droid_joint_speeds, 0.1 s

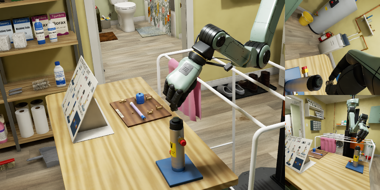R joints -27 27 96 -17 -84 -14, 686 240 278, 18 -34 -92, 87 49 0, 3, tips 20 40 148, 22 70 150, 8 54 78, -13 50 69. Torso joints 775. Camera 1108 1253 830, -26 -87 -42, -94 32 -8

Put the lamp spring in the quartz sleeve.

[-0.01, -0.05, -0.09, 0.03, 0.17, -0.01, 1.00, 0.000, 0.000, 0.000, 0.000, 0.000, 0.000, 0.000, 0.000, 0.000, 0.000, 0.000, 0.000, 0.000]
